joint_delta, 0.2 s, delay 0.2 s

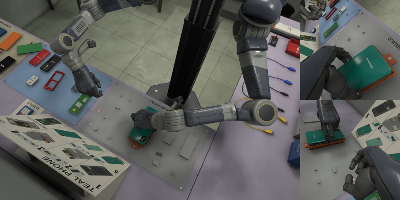R joints 67 61 -76 88 96 -78 -23, 458 -220 117, -28 29 -91, 71 70 0, 4, tips 17 33 106, 18 61 108, 6 43 74, -10 41 66, -21 39 59. L joints 31 63 -86 81 90 -63 -48, 468 15 51, 0 1 -100, 1 100 1, 76, tips 15 -2 124, 24 -93 125, 6 -93 125, -10 -41 60, -22 -41 54. Torso joints 610. Base. Camera 774 166 880, -44 -21 -87, -50 86 5

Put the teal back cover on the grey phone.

R500500500500500500500501t500500500i500500500m500500500r500500500l500500500 L507487495499491511493485t501494500i500504500m500502500r500500500l500500500 B500500500
